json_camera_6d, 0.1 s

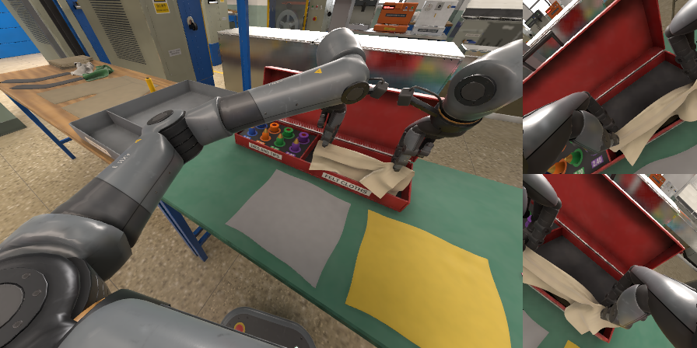R 343 -27 436, -12 82 57, 51 -44 74, 0, tips 17 36 124, 24 51 125, 6 50 125, -14 43 57. L 190 -98 506, -11 83 55, -50 43 -75, 0, tips 17 -36 124, 24 -52 125, 6 -51 126, -14 -43 56. Base. Head 14 46. Camera 417, 0 -70 -72
{"right": {"position": [0.343, -0.027, 0.436], "rotation": [-0.851, -0.377, 0.366, 0.511, -0.439, 0.739], "gripper": 0.000, "thumb": [0.017, 0.036, 0.124], "index": [0.024, 0.051, 0.125], "middle": [0.006, 0.050, 0.125], "ring": [-0.014, 0.043, 0.057]}, "left": {"position": [0.190, -0.098, 0.506], "rotation": [0.859, 0.359, -0.366, -0.501, 0.433, -0.749], "gripper": 0.000, "thumb": [0.017, -0.036, 0.124], "index": [0.024, -0.052, 0.125], "middle": [0.006, -0.051, 0.126], "ring": [-0.014, -0.043, 0.056]}, "base": [0.000, 0.000, 0.000], "head": [0.249, 0.798]}

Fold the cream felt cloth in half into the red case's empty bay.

{"right": {"position": [0.347, -0.023, 0.451], "rotation": [-0.851, -0.375, 0.367, 0.509, -0.422, 0.750], "gripper": 0.000, "thumb": [0.019, 0.056, 0.117], "index": [0.023, 0.039, 0.120], "middle": [0.006, 0.040, 0.120], "ring": [-0.013, 0.043, 0.056]}, "left": {"position": [0.194, -0.095, 0.520], "rotation": [0.859, 0.361, -0.364, -0.499, 0.423, -0.756], "gripper": 0.000, "thumb": [0.019, -0.056, 0.117], "index": [0.023, -0.040, 0.120], "middle": [0.006, -0.040, 0.120], "ring": [-0.013, -0.042, 0.057]}, "base": [0.000, 0.000, 0.000], "head": [0.249, 0.798]}
